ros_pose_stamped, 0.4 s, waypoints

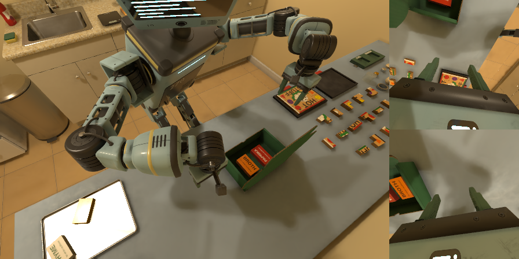R 521 -293 986, 1 1 -100, -23 -97 -1, 70. L 554 160 1072, -1 0 -100, -98 21 1, 70. Base. Camera 643 -470 1584, -41 40 -82, 72 69 -2
right_pose: {position: {x: 0.5212, y: -0.2932, z: 0.9863}, orientation: {x: -0.993, y: 0.118, z: -0.003, w: 0.004}}
right_gripper: {position: 0.0697}
left_pose: {position: {x: 0.5538, y: 0.1596, z: 1.0716}, orientation: {x: 0.628, y: -0.778, z: -0.002, w: 0.003}}
left_gripper: {position: 0.0698}
base: {forward: 0.0000, left: 0.0000, turn_left: 0.000}

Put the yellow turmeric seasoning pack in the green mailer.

right_pose: {position: {x: 0.4412, y: -0.4175, z: 0.9882}, orientation: {x: -0.982, y: 0.188, z: 0.001, w: 0.003}}
left_pose: {position: {x: 0.5541, y: 0.1599, z: 1.0716}, orientation: {x: 0.628, y: -0.778, z: -0.002, w: 0.003}}
